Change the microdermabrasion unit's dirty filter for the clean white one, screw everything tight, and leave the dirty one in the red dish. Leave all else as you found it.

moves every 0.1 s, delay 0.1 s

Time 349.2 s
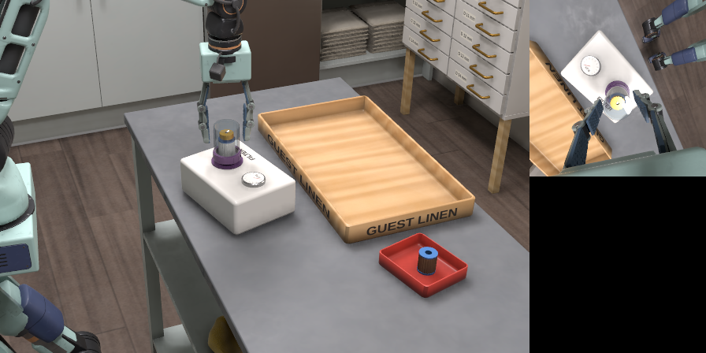C532 R482704624500600500403500477068e412602581

R500500500501445500500
R500500500501445501500
R500500500500445500500
R500500500500446500500
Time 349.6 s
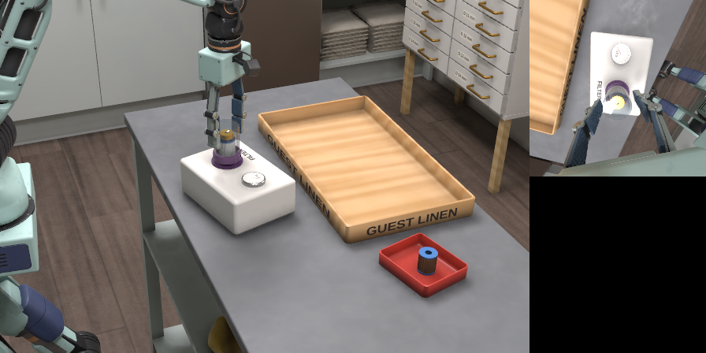C532 R482704623500600500453500412068e414602578

R500500500500446500500
R501500500501445500500
R500500500501458501500
R500500499500480500500
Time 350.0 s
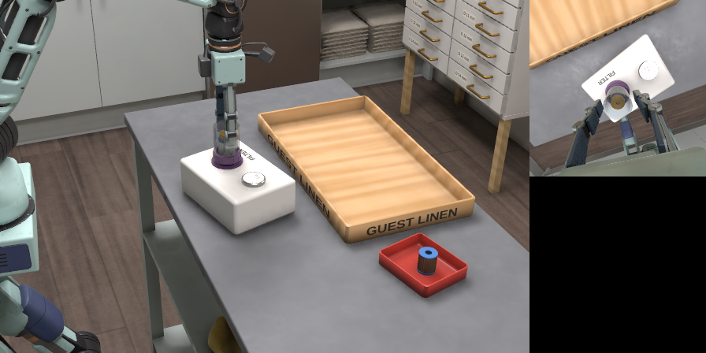C532 R482704624500600500534500406068e416603574

R500500500500495500500
hold
hold
R500500500500500500460
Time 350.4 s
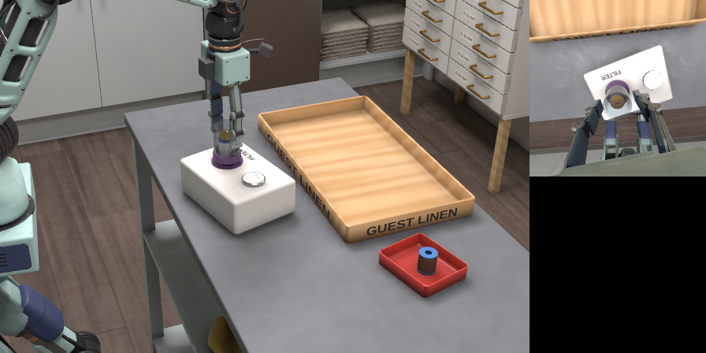C532 R482703623500600500550500413068e417604573

R500500500500500500460
R500500500500500500460
R500500500500500500460
R500500500500500500490
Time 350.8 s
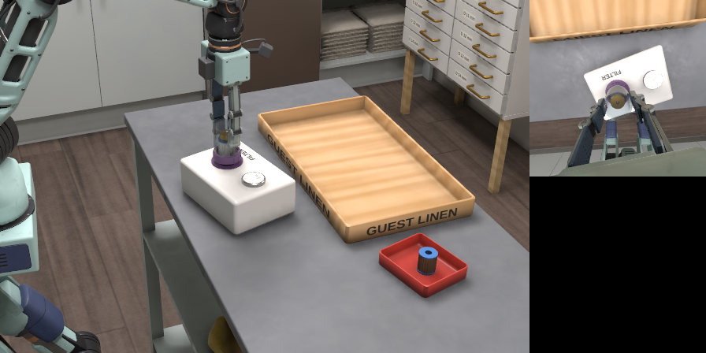C532 R482703624500600500550500413052e417604573

R500500500500500500490
R500501500500513500490
R500501500500535500500
R500501500499550500500
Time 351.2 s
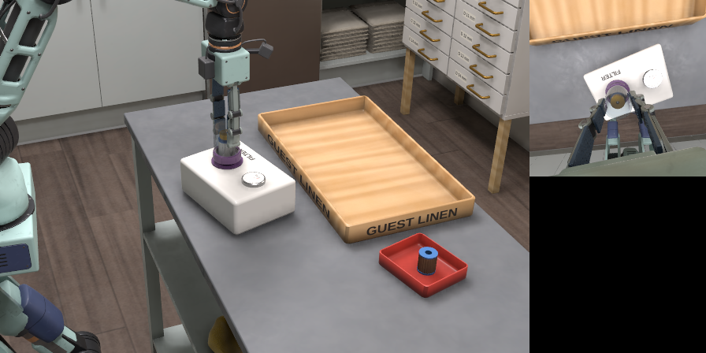C532 R482703624500600500543500410051e417604573

R500501500499554500500
R500501500499555500500
R500501500499554500500
R500501500499555500500
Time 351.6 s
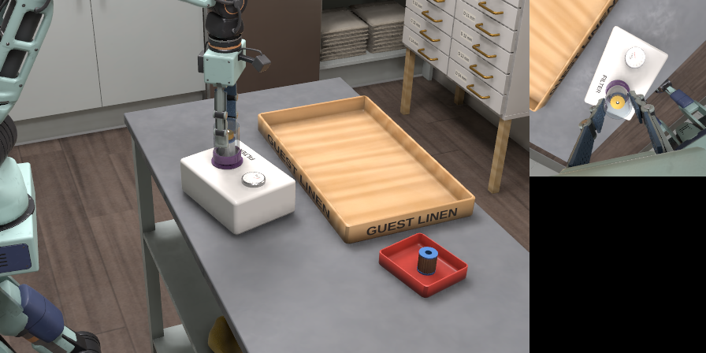C532 R482703624500600501466501406051e414602577

R500501500498556500500
R500501500498555500500
R500501499499554501500
R499501499499554501500
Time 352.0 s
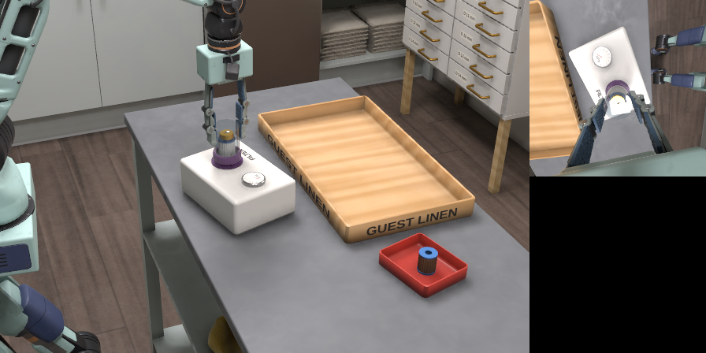C532 R482704624501600500407501463051e412601581

R499501499499555501500
R499501499499555501500
R499501499499556501500
R499501499499555501500
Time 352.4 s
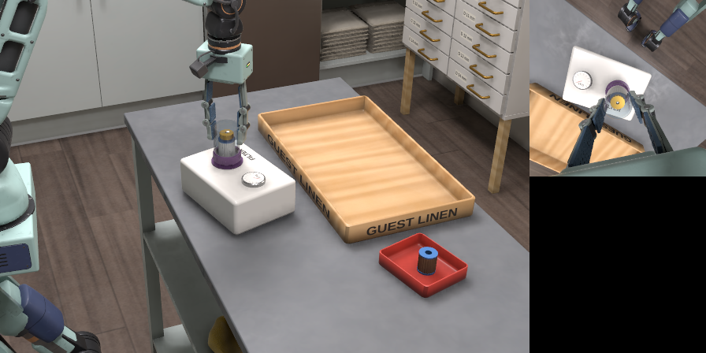C532 R482704624501600500410501543051e411601584

R499501499499555500500
R499501499499555500500
R499501500499555500500
R498501500499556500500
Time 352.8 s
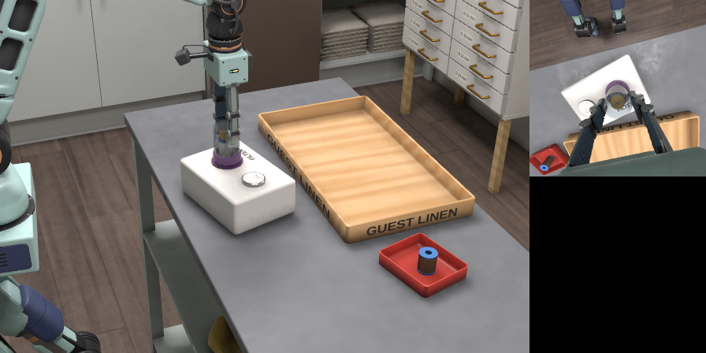C532 R482704624501600500472500596051e409601587

R498501500499555500500
R499501500499555500500
R499501500499555500500
R499501500499555500500
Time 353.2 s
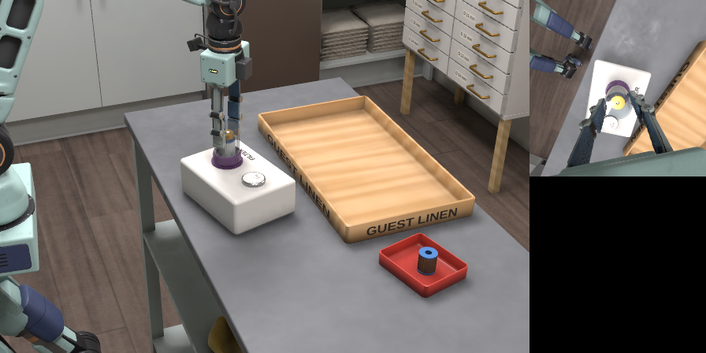C532 R482704624501600501553499585051e408601590

R499501500499555501500
R499501501499555501500
R499501501499555500500e500500504
R499501501499555500500
